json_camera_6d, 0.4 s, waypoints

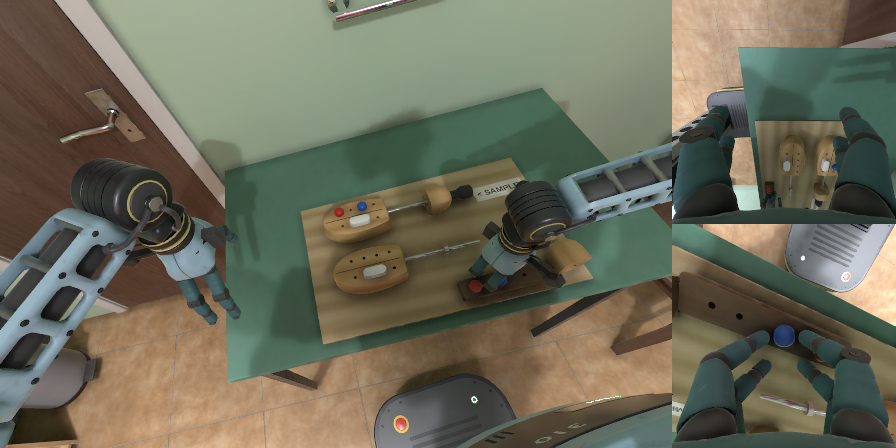R 320 96 638, 15 51 85, -80 56 -20, 30, tips 19 -23 131, 19 23 131, -19 23 131, -19 -23 131. L -185 82 512, 15 51 85, -19 -82 53, 112, tips 19 66 131, 19 -66 131, -19 -66 131, -19 66 131. Base. Camera 677, -15 -51 -85
{"right": {"position": [0.320, 0.096, 0.638], "rotation": [0.576, 0.649, -0.496, -0.803, 0.562, -0.198], "gripper": 0.030, "thumb": [0.019, -0.023, 0.131], "index": [0.019, 0.023, 0.131], "middle": [-0.019, 0.023, 0.131], "ring": [-0.019, -0.023, 0.131]}, "left": {"position": [-0.185, 0.082, 0.512], "rotation": [-0.969, 0.244, 0.025, -0.194, -0.824, 0.532], "gripper": 0.112, "thumb": [0.019, 0.066, 0.131], "index": [0.019, -0.066, 0.131], "middle": [-0.019, -0.066, 0.131], "ring": [-0.019, 0.066, 0.131]}, "base": [0.000, 0.000, 0.000]}

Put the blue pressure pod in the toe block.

{"right": {"position": [0.321, 0.096, 0.639], "rotation": [0.576, 0.650, -0.495, -0.804, 0.561, -0.198], "gripper": 0.020, "thumb": [0.019, -0.018, 0.131], "index": [0.019, 0.018, 0.131], "middle": [-0.019, 0.018, 0.131], "ring": [-0.019, -0.017, 0.131]}, "left": {"position": [-0.185, 0.082, 0.512], "rotation": [-0.969, 0.245, 0.025, -0.194, -0.824, 0.532], "gripper": 0.112, "thumb": [0.019, 0.066, 0.131], "index": [0.019, -0.066, 0.131], "middle": [-0.019, -0.066, 0.131], "ring": [-0.019, 0.066, 0.131]}, "base": [0.000, 0.000, 0.000]}
